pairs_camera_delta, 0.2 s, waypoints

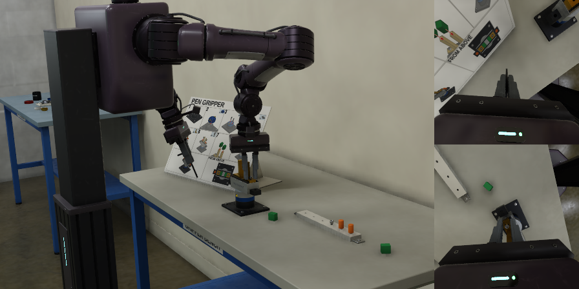R 97 88 1886, 5 98 22, -99 7 -8, 16. L -91 50 2124, 38 92 12, -22 22 -95, 5. Base. Camera 621, -5 -97 -22

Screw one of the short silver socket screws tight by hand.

R: position x=+2 y=-1 z=+1 rotation rx=-1.4 ry=-26.8 rz=-6.0 | L: position x=+0 y=+0 z=+0 rotation rx=+0.1 ry=+0.0 rz=+0.0 grip=-4 | base forward=+0 left=+0 turn_left=+0.0
